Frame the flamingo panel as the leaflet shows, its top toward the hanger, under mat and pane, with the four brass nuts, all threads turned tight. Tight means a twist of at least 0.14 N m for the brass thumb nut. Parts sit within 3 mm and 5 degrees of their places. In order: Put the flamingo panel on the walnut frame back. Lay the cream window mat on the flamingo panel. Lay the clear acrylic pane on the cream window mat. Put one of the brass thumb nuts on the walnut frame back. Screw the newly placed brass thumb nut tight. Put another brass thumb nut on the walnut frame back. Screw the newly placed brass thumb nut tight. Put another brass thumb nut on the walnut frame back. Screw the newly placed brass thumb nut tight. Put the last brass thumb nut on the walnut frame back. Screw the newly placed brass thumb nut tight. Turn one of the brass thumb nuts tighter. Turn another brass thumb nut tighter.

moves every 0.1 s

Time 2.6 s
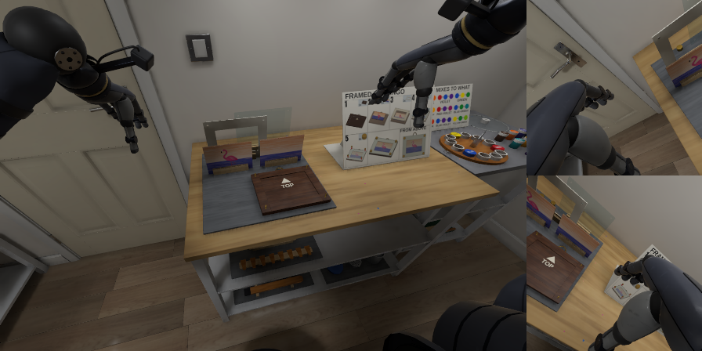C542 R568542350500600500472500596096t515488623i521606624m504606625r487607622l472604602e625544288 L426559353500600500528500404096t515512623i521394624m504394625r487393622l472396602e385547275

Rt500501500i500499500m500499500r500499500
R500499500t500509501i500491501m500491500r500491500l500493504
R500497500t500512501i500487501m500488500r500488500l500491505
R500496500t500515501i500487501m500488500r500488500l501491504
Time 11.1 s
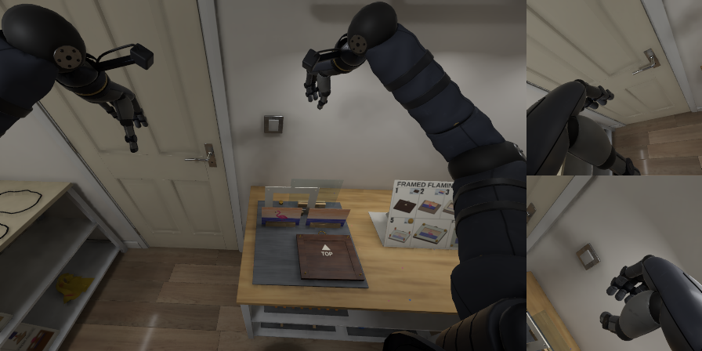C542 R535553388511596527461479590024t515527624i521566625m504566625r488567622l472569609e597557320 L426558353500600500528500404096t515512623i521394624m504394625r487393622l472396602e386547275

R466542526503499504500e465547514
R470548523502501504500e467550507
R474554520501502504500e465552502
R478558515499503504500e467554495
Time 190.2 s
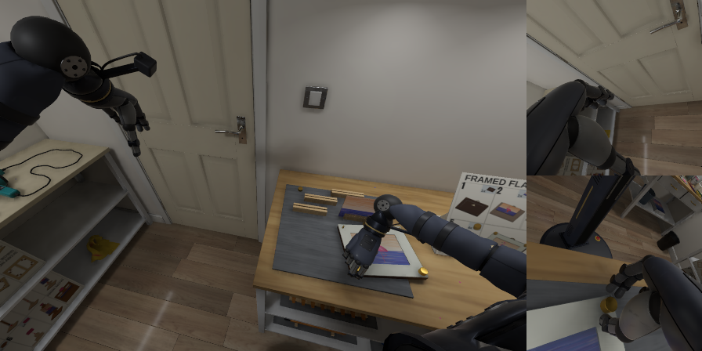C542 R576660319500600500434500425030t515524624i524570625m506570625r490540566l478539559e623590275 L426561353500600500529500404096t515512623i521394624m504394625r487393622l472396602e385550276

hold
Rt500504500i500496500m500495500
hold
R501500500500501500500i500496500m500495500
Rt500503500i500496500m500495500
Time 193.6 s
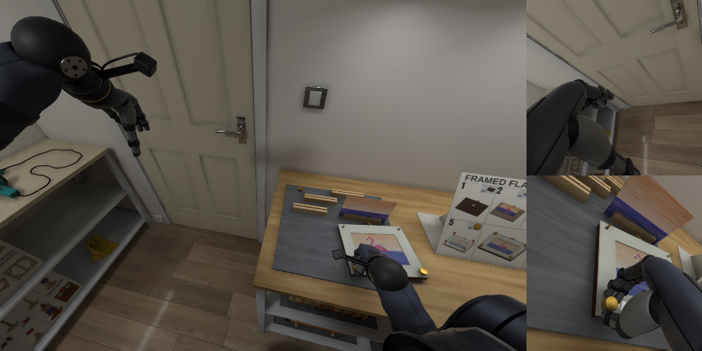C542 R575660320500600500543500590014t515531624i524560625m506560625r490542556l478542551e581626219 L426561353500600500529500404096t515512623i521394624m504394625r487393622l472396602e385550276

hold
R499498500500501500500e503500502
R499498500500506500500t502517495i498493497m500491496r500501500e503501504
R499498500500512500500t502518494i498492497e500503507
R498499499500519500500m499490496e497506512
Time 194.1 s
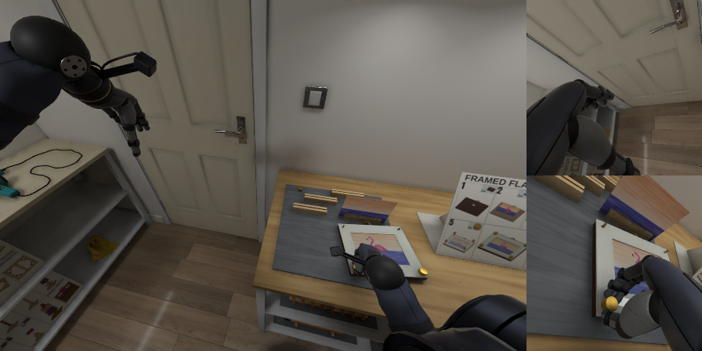C542 R575660320500600500551500586013t515531624i524559625m506560625r490543556l478542551e581626221 L426561353500600500529500404096t515512623i521394624m504394625r487393622l472396602e385550276

R498499499500523500500e490509515
R498499500499524500500e490510518
R497499499499524500500e495508521
R495499499500520500500e498506519
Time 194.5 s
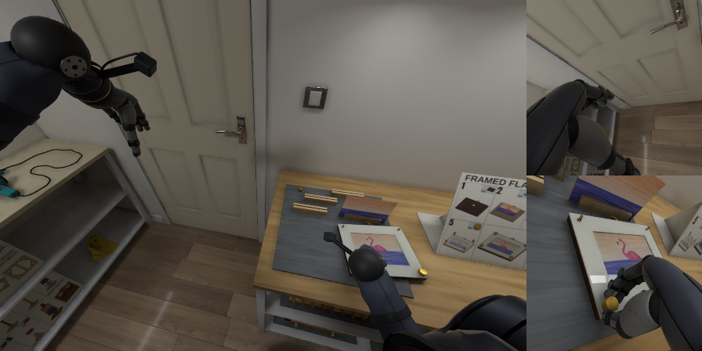C542 R574660320500600500577500564013t514532623i524559625m505560626r490543556l478542551e579630228 L426561353500600500529500404096t515512623i521394624m504394625r487393622l472396602e386550276

R492499499500515500500e493507515
R490498499499511500500e491506513
R488498499499507500500e493504511
R487499499500504500500e498502508
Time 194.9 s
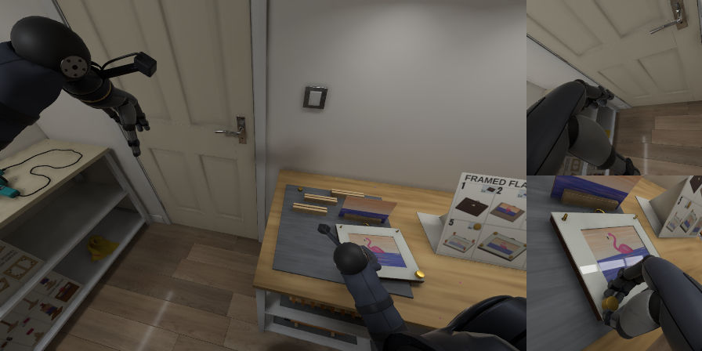C542 R571660320500600500587500549013t513532623i524559625m505560626r490543556l478542551e576632233 L426561353500600500529500404096t515512623i521394624m504394625r487393622l472396602e385550276

R486499498e500502507
R486498499e498502506
R486498499t505517494m500489495
R486499499
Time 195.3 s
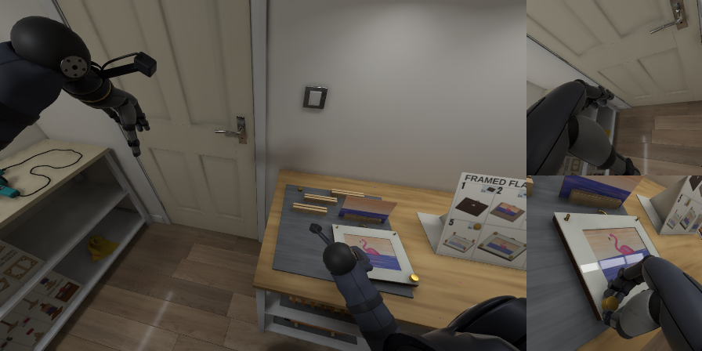C542 R565660319501600500588499548013t514532623i524559625m505560626r490543556l478542551e575633236 L426561353500600500529500404096t515512623i521394624m504394625r487393622l472396602e385550276

R486499498
R486498499
R489498499
R493499499
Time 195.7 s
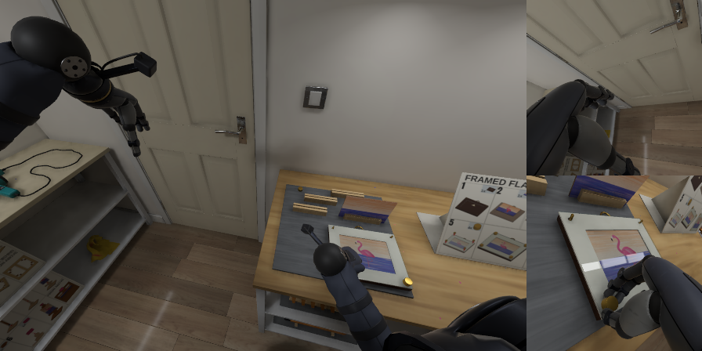C542 R559660319501600500588500548013t515532623i524560625m505560625r490543556l478542551e571634237 L426561353500600500529500404096t515512623i521394624m504394625r487393622l472396602e385550276

hold
hold
hold
Rt501509498i499496499m500495498
Rt500501500i500499500m500499500
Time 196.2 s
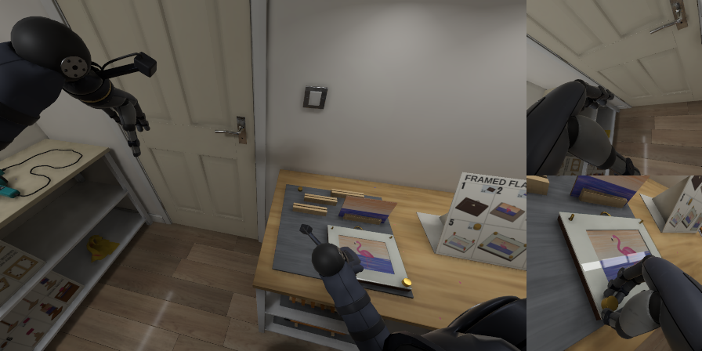C542 R559660319500600500588500548013t515532623i524560625m505560625r490543556l478542551e571634237 L426561353500600500529500404096t515512623i521394624m504394625r487393622l472396602e385550276

Rt500499500i500501500m500501500
Rt500498500i500502500m500502500
Rt500497499i500503499m500503499
Rt500494500i500507500m500508499r500499502l500499501
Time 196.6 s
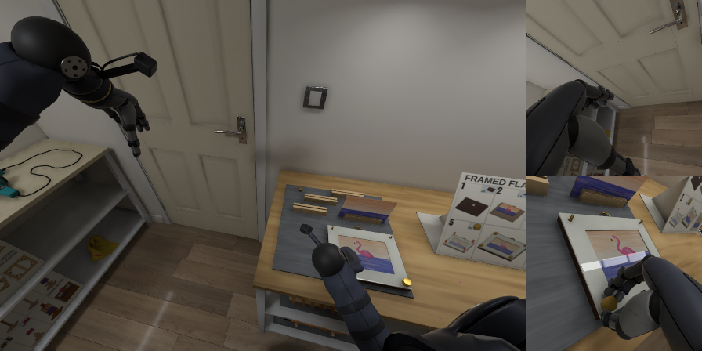C542 R559660319500600500588500548019t515529624i524563625m505563626r490543556l478542551e571634237 L426561353500600500529500404096t515512623i521394624m504394625r487393622l472396602e385550276

Rt500496501i499507500r500497503l501497503
Rt500497501m501504500r500498506l501498505
Ri500501500r500499504
Rl500500502
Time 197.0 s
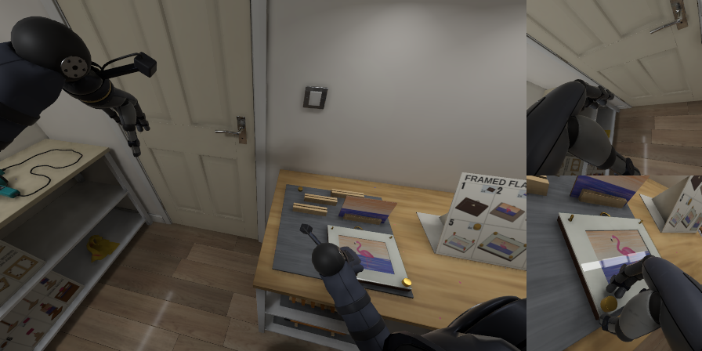C542 R559660319500600500588500548030t515525624i523570625m506569625r490540561l479539555e571634237 L426561353500600500529500404096t515512623i521394624m504394625r487393622l472396602e385550276

R500499500500496500500r500500502l500500503
R500499500500490500500r500500502
R500496500500484500500r500500502l500500503
R500492500500480500500r500500502e529491495
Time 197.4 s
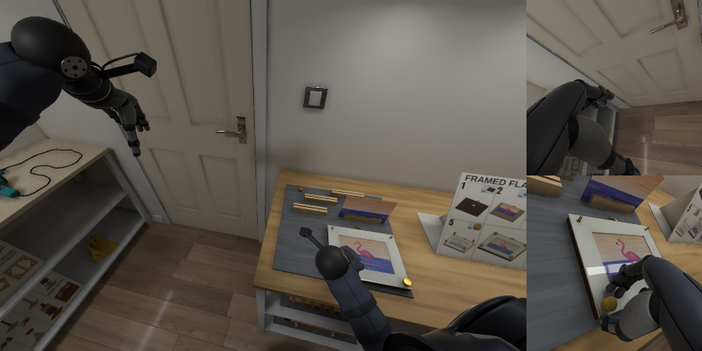C542 R559659319501600500581500559030t515524624i524569625m506569625r490540564l478539558e576633235 L426561353500600500529500404096t515512623i521394624m504394625r487393622l472396602e386550276

R499488506500480501500r500500502l501500501
R498486516500484501500r500500502
R495489531500488500500
R493494547500490500500
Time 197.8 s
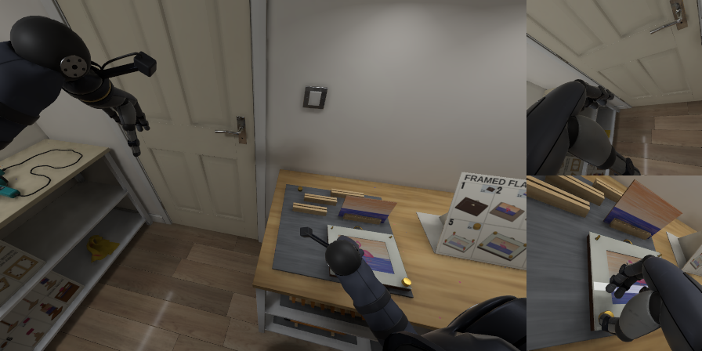C542 R557654326500600500563500577030t515524624i524569625m506569625r490540566l479539559e583631242 L426561354500600500529500404096t515512623i521394624m504394625r487393622l472396602e385550276

R492498556500491500500e496503551
R491499559500491500500e495500552
R491500559500491500500e492497550
R491500559501491500500e491494547
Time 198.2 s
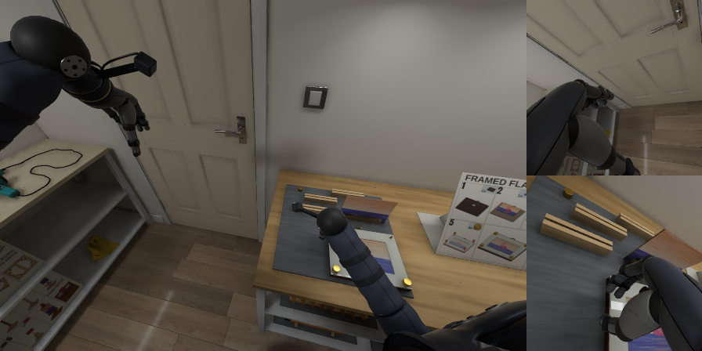C542 R554653351501600499552501585030t515524624i524569625m506569625r490540566l479539559e580631264 L426561353500600500529500404096t515512623i521394624m504394625r487393622l472396602e385550276

R491499558501491501500
R491499558501491501500
R491500559501491500500
R491500559501490500500
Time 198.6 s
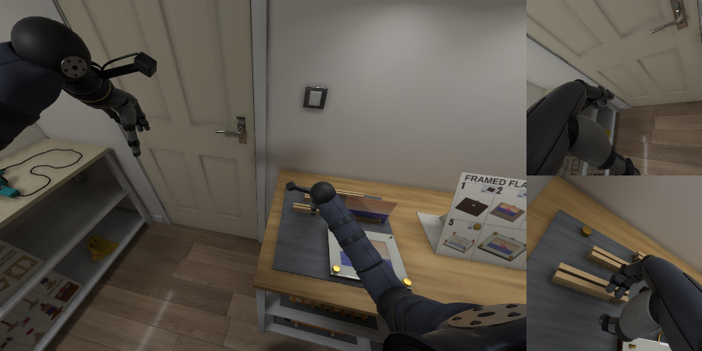C542 R550653376500600499540501592030t515524624i524569625m506569625r490540566l479539559e575627284 L426561353500600500529500404096t515512623i521394624m504394625r487393622l472396602e385550276

R491500559501490500500
R491500559501491500500
R490501555501492500500
R491501550501492500500
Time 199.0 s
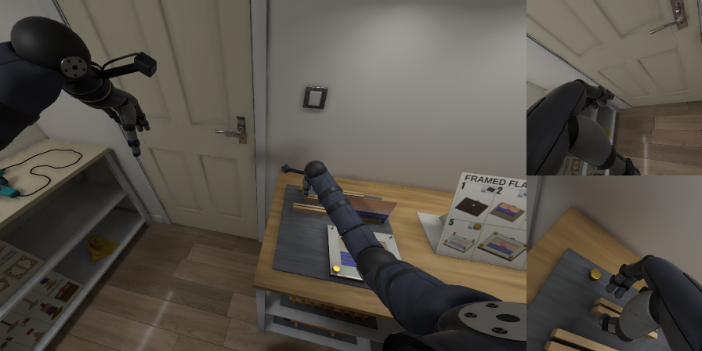C542 R546653401500600499527501596030t515524624i524569625m506569625r490540566l479539559e567617303 L426561353500600500529500404096t515512623i521394624m504394625r487393622l472396602e385550276

R493502540501493500500
R496503527501496500500
R497504513501498500500
R498502504
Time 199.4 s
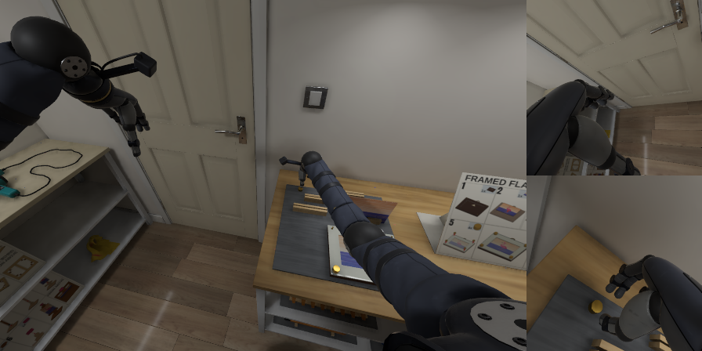C542 R544654414500600499520501598030t515524624i524569625m506569625r490540566l479539559e561608312 L426561353500600500529500404096t515512623i521394624m504394625r487393622l472396602e386550276

hold
hold
hold
hold
hold
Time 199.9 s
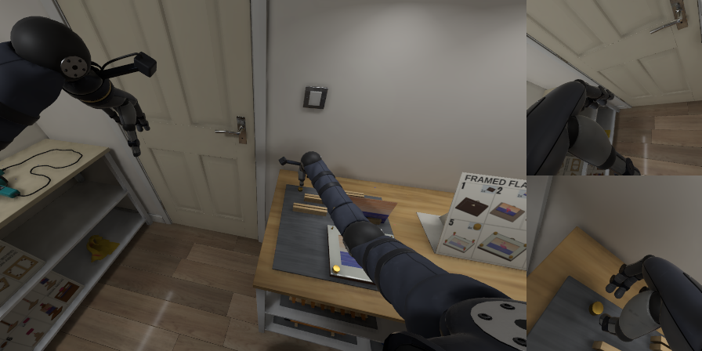C542 R544655414501600500520500598030t515524624i524569625m506569625r490540566l479539559e561608313 L426561353500600500529500404096t515512623i521394624m504394625r487393622l472396602e386550276

R501501500
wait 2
R500500500
hold
R500501499
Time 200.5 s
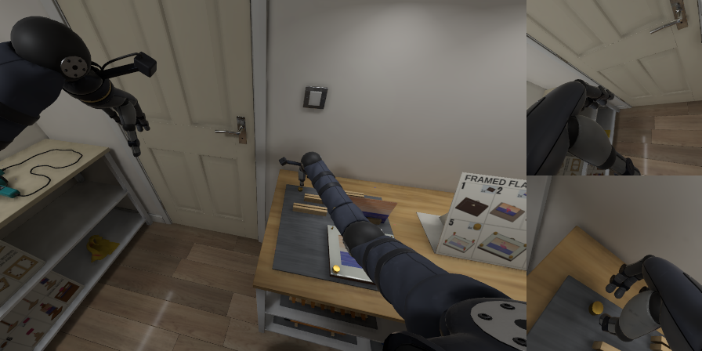C542 R544655414501600500520500598030t515524624i524569625m506569625r490540566l479539559e561608313 L426561353500600500529500404096t515512623i521394624m504394625r487393622l472396602e386550276

R500507500
R500514500
R499518500
R499519500
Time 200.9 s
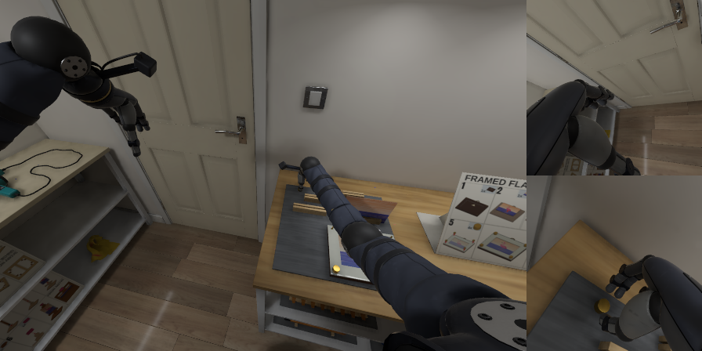C542 R544661414501600500520500598030t515524624i524569625m506569625r490540566l479539559e560608312 L426561353500600500529500404096t515512623i521394624m504394625r487393622l472396602e386550276

R500516500
R500511500
R500506500
hold
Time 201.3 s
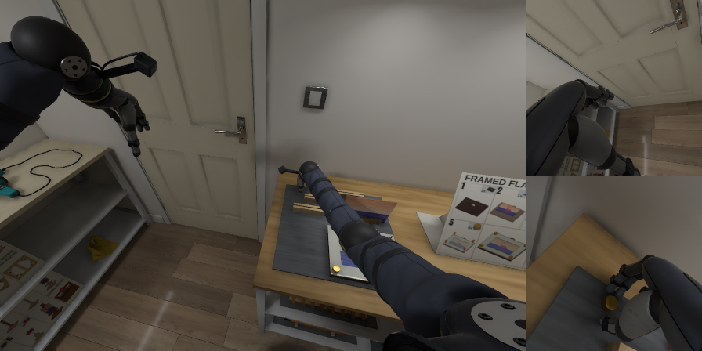C542 R544666414501600500520500598030t515524624i524569625m506569625r490540566l479539559e558608313 L426561353500600500529500404096t515512623i521394624m504394625r487393622l472396602e386550276

hold
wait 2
Rt500504500i500496500m500496500
Rt500505500i500495500m500495500
Rt500505500i500495500m500495500
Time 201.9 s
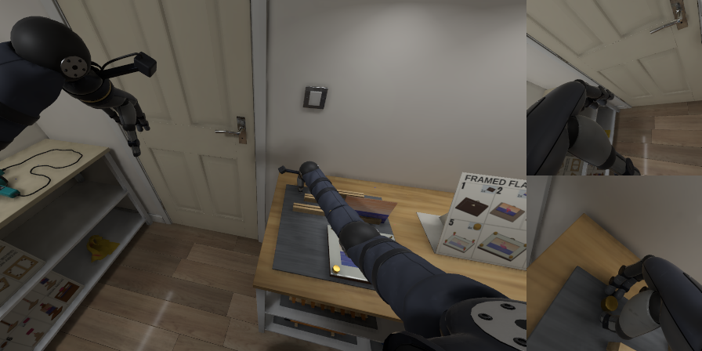C542 R544665414501600500520500598022t515528624i524565625m506565625r490540566l479539559e558608313 L426561353500600500529500404096t515512623i521394624m504394625r487393622l472396602e386550276

Rt500504500i500495500m500495500
Rt500504500i500495500m500495500
Rt500504500i500495500m500495500
Rt500501500i499499500m500499500
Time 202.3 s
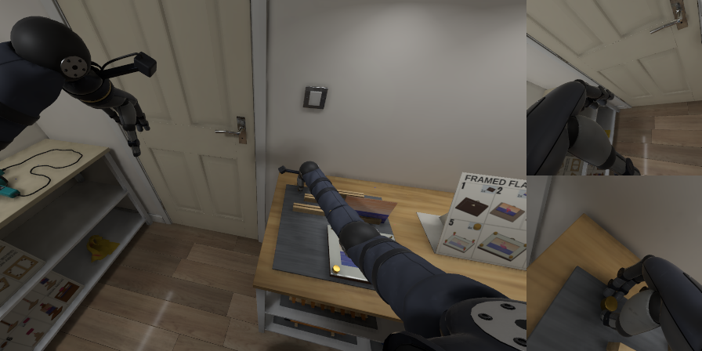C542 R544665414501600500520500598016t515530625i524561626m506562626r490540566l479539559e558608313 L426561353500600500529500404096t515512623i521394624m504394625r487393622l472396602e386550276

Rt501508498i499497499m500497498r500500499l500500499
Rt501515495i499494497m500494496r500500497l500500497
Rt502518494i499492497m499492496
Rr500500497l501500497
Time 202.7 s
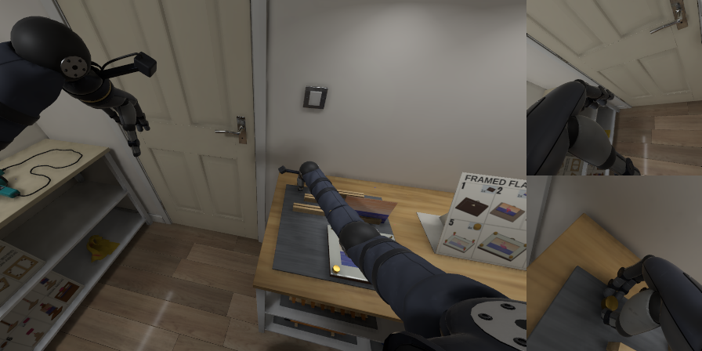C542 R544666414501600500520500598014t515532624i524561625m506561625r490540563l479539557e558608313 L426561353500600500529500404096t515512623i521394624m504394625r487393622l472396602e386550276

Ri498492498m499491497r500500497
Rt501516495m500491497l501501498
Ri498491497r500500497l500500498
R500498500
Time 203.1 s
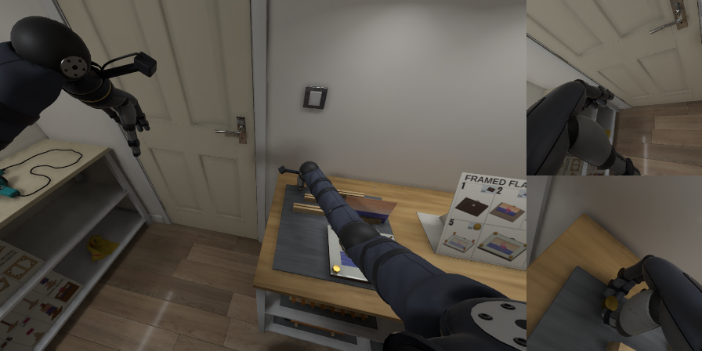C542 R544666414501600500520500598014t515532624i524561625m506561625r490540560l479540554e558608313 L426561353500600500529500404096t515512623i521394624m504394625r487393622l472396602e386550276

R500492500r500501497l500500498
R501485498500498500500
R504478491500490500500
R507473483500481501500r500501498l500501499
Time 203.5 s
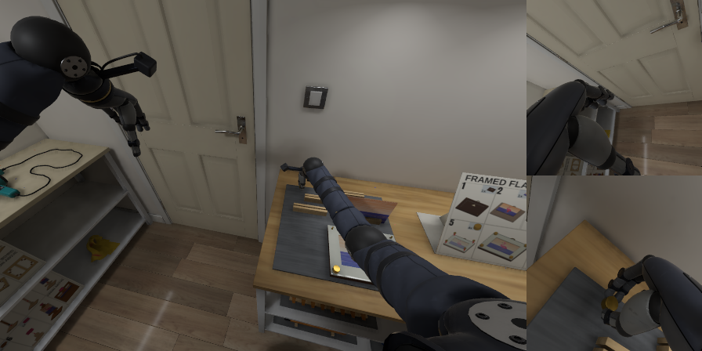C542 R545658412501600500510500600014t515532624i524560625m506561625r490541558l479540552e562610311 L426561353500600500529500404096t515512623i521394624m504394625r487393622l472396602e386550276

R510472476500472501500e542507483
R512475471500467500500
R512482469499465500500r499502499l500501499
R512488470499465500500
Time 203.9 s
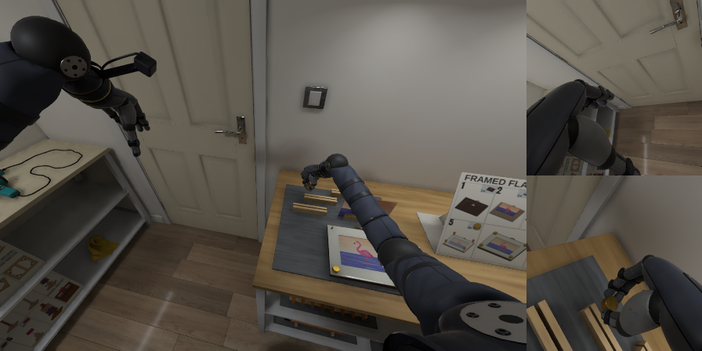C542 R550649400501600500463500593014t515532624i524560625m506561625r490543556l478541551e580612303 L426561353500600500529500404096t515512623i521394624m504394625r487393622l472396602e385550276

R512492471499465501500
R512495470499465501500
R512497470500465501500
R513499471500465501500
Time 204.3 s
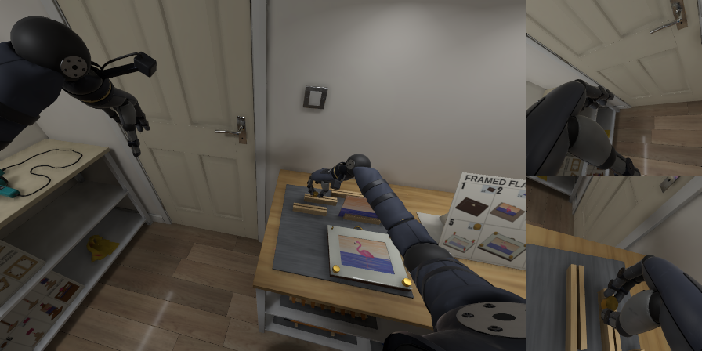C542 R555647387501600501422500562014t515532624i524560625m506561625r490543556l478542551e592609298 L426561353500600500529500404096t515512623i521394624m504394625r487393622l472396602e385550276

R513501470499465501500
R512501470499465500500
R512502471499465500500
R512502471499466500500
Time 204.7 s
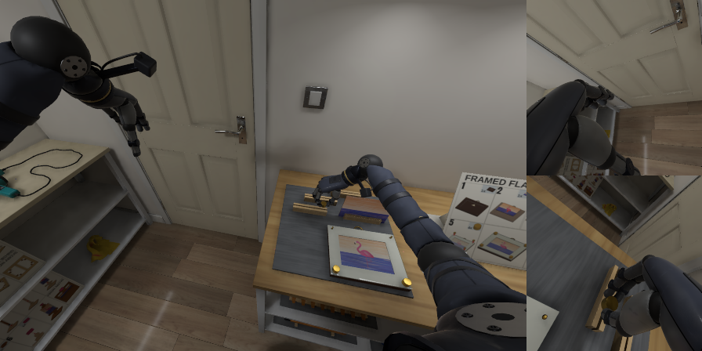C542 R560648374501600501401500515014t515532624i524560625m506561625r490543556l478542551e597606297 L426561353500600500529500404096t515512623i521394624m504394625r487393622l472396602e385550276

R512502470499466501500
R513502470499465500500
R512503472499467500500
R510503476499471500500
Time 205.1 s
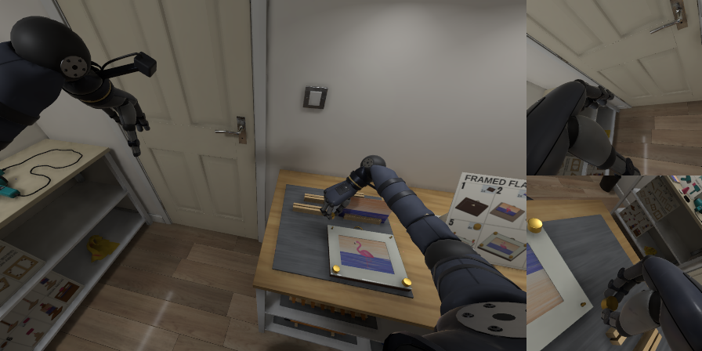C542 R565649362500600501406500467014t515532624i524560625m506561625r490543556l478542551e600603297 L426561353500600500529500404096t515512623i521394624m504394625r487393622l472396602e385550276

R507506483499479500500
R504507490499488500500
R502505495t500517494
hold
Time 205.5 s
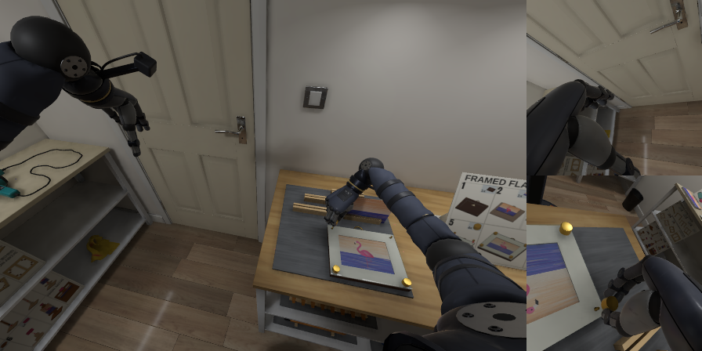C542 R567651358500600500412500452014t514532624i524560625m506561625r490543556l478542551e601602297 L426561353500600500529500404096t515512623i521394624m504394625r487393622l472396602e385550276

hold
R500500500500500500500
hold
R500501500
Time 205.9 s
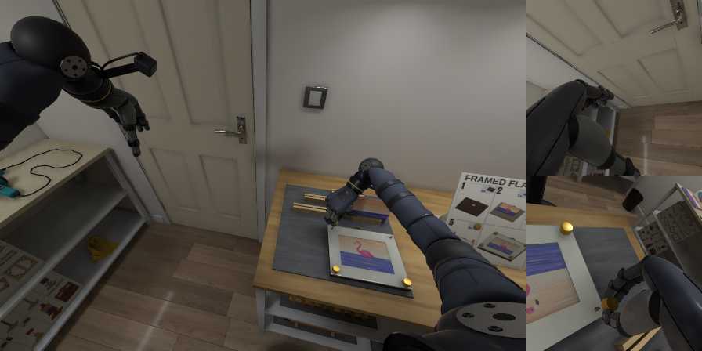C542 R567651358500600500412500452013t514532624i523560625m506561625r490543556l478542551e601603297 L426561353500600500529500404096t515512623i521394624m504394625r487393622l472396602e386550276

R500506500
R500512500t502517495i499493498
R500514500
R500513500
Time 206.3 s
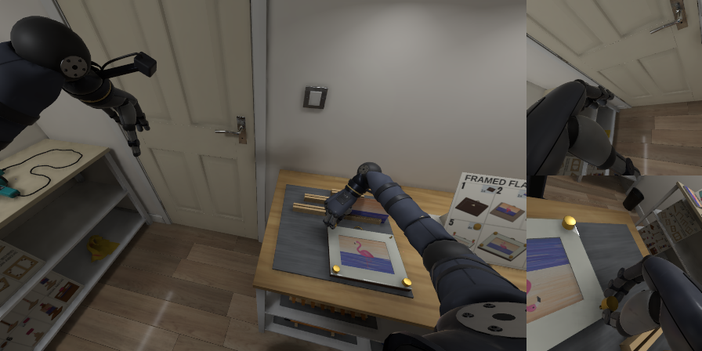C542 R567656358500600500412500452014t514532624i524560625m506561626r490543556l478542551e599604297 L426561353500600500529500404096t515512623i521394624m504394625r487393622l472396602e385550276

R500509500
R500506499
R500505500
R500504500
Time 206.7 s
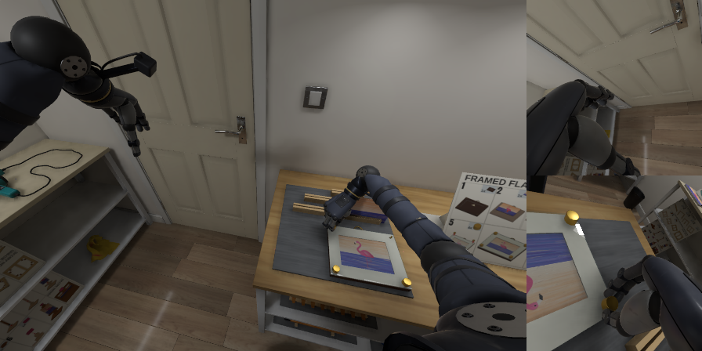C542 R567659358500600500412500452014t514532624i524560625m506561625r490543556l478542551e599605297 L426561353500600500529500404096t515512623i521394624m504394625r487393622l472396602e385550276

R500502500
hold
hold
R500501500500505500500
R500500500500513500500t502515495
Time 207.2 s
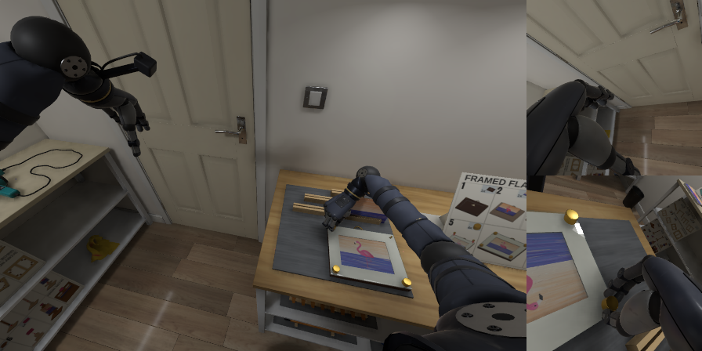C542 R567659358500600500411500455013t514532624i524560625m506561625r490543556l478542551e599605297 L426561353500600500529500404096t515512623i521394624m504394625r487393622l472396602e386550276

R500500500500524500500i499494498
R500500500500534500500
R500500500500544500500m500492496
R500500500500551500500t502514496
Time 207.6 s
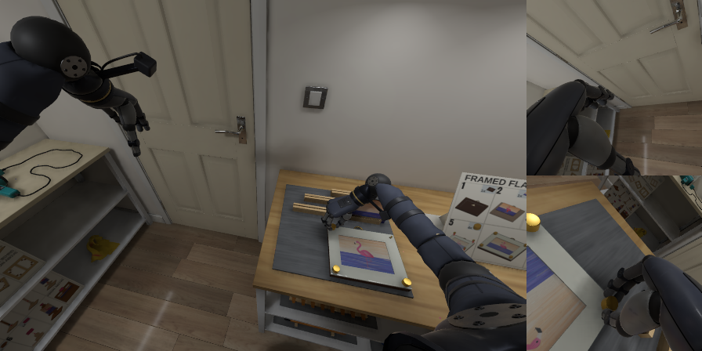C542 R567659358500600500400500502014t515532624i524560625m506561625r490543556l478542551e605608285 L426561353500600500529500404096t515512623i521394624m504394625r487393622l472396602e385550276

R500500500501554500500e513512454
R500500500501554500500
R500500500500555500500e496518462
R500500500500555500500
